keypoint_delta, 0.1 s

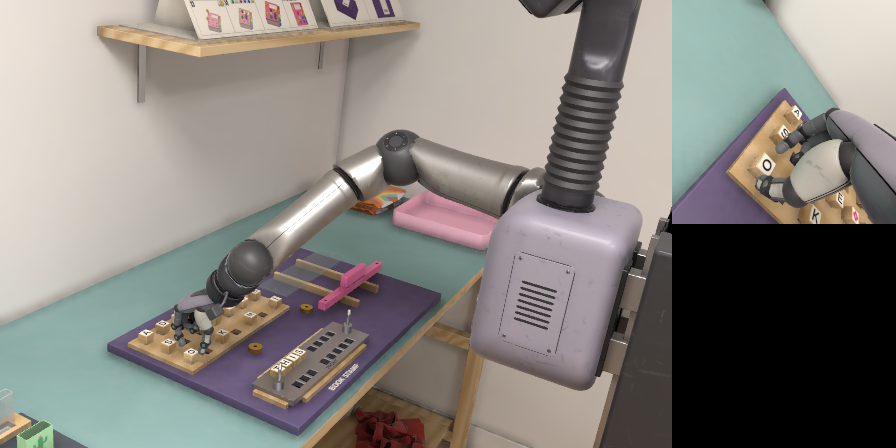R -172 666 1107, 0 100 0, -88 0 48, 17, tips 12 19 104, 13 60 105, 5 36 62, -8 34 55. Base. Camera 726, 4 36 93, 99 -11 0

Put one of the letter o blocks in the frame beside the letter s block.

R500506500496500501504500497t501502500i500498500m500500500r500500500 B500500500
